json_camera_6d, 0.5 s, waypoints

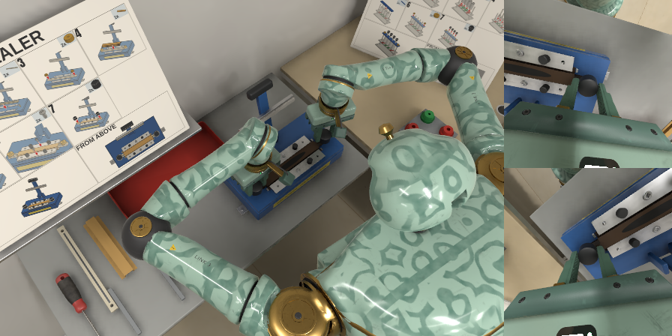R 190 -88 1211, 0 49 87, -94 29 -17, 34. L 8 43 1136, 0 49 87, -77 56 -32, 34. Base. Camera 1096, 1 -49 -87
{"right": {"position": [0.190, -0.088, 1.211], "rotation": [0.335, 0.821, -0.462, -0.942, 0.290, -0.169], "gripper": 0.034}, "left": {"position": [0.008, 0.043, 1.136], "rotation": [0.641, 0.672, -0.372, -0.768, 0.557, -0.316], "gripper": 0.034}, "base": [0.000, 0.000, 0.000]}

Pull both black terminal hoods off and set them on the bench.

{"right": {"position": [0.190, -0.101, 1.190], "rotation": [0.302, 0.830, -0.468, -0.953, 0.260, -0.155], "gripper": 0.024}, "left": {"position": [0.007, 0.033, 1.109], "rotation": [0.640, 0.672, -0.373, -0.768, 0.558, -0.314], "gripper": 0.024}, "base": [0.000, 0.000, 0.000]}
